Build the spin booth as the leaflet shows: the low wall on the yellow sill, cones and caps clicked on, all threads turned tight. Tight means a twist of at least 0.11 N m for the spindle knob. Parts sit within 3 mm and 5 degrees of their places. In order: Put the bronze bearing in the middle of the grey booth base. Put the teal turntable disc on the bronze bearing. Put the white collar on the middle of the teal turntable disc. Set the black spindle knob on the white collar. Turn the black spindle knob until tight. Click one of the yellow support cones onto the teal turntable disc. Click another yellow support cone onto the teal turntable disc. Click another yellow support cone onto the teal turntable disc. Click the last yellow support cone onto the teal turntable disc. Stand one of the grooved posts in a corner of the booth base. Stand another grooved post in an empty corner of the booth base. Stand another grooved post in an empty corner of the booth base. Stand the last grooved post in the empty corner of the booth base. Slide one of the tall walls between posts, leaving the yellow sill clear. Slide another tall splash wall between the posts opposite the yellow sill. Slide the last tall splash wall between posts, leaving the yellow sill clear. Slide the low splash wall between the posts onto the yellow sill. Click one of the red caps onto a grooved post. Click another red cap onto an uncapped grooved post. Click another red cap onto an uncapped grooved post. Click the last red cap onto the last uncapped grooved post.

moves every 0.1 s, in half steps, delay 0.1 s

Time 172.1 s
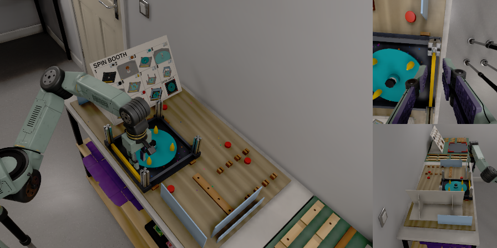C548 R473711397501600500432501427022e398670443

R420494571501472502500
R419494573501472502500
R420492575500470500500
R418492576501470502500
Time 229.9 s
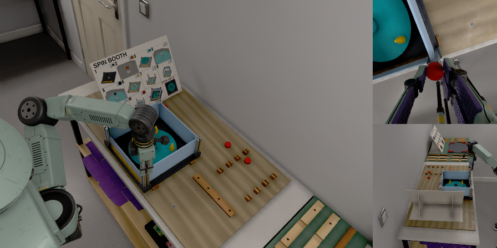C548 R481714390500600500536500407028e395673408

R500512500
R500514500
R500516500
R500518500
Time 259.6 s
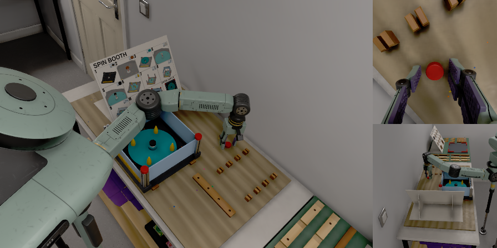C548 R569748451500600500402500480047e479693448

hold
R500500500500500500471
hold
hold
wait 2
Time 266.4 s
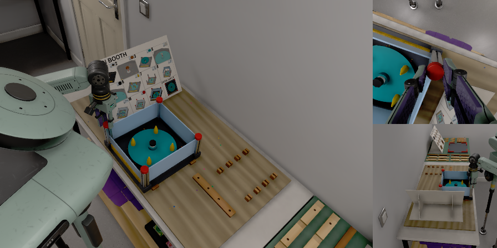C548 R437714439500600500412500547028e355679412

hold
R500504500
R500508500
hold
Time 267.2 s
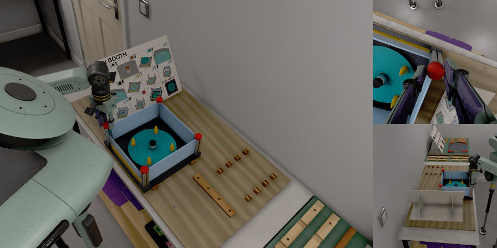C548 R437715439500600500412500547035e355679412

hold
hold
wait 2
R500484500500500500540
R500466500500500500540e506480495
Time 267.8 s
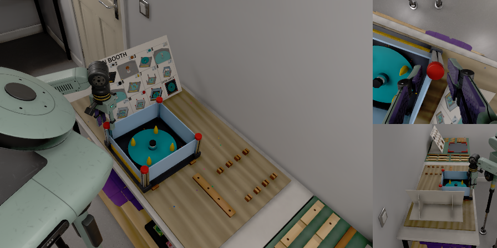C548 R437715439500600500412500547043e355679412

R500450496500500500540
R500444489500500500540
R498450477e505492502
R496464462
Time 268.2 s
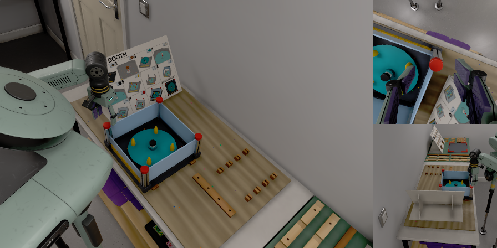C548 R437704438500600500412500547071e357675411

R493480446
R493492435
R492498433e485500467
R493502440e488500468
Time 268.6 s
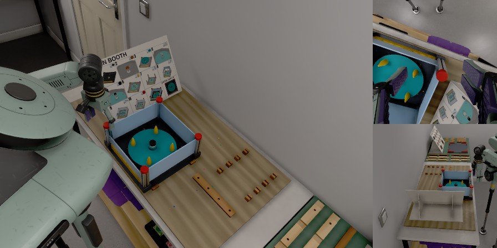C548 R436700426500600501412500547090e355675408

R494502452e491500475
R498502470e494500487
R500502485e498500495
R500500496e499500498
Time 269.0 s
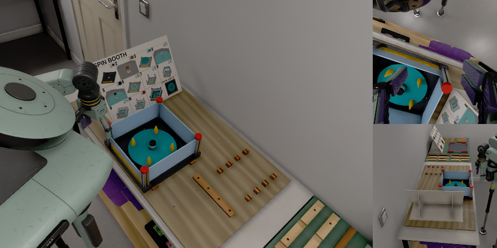C548 R435700417500600501412500547090e353675403

hold
hold
hold
hold
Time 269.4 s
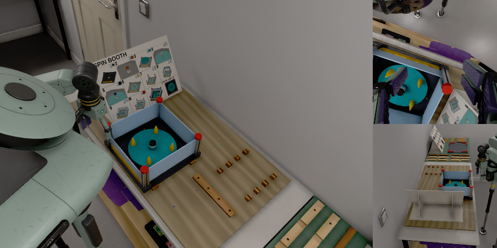C548 R435700417500600500412500547090e353675403

hold
hold
hold
hold
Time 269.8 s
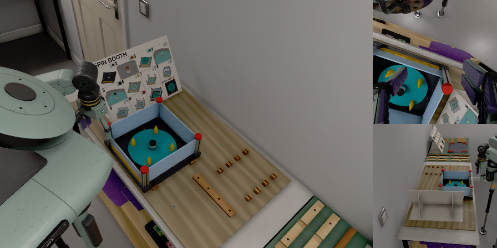C548 R435700417500600500412500547090e353675403

hold
hold
hold
hold
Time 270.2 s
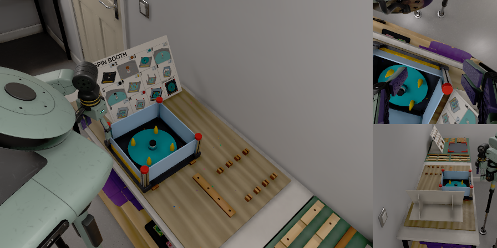C548 R435700417500600500412500547090e353675403

done
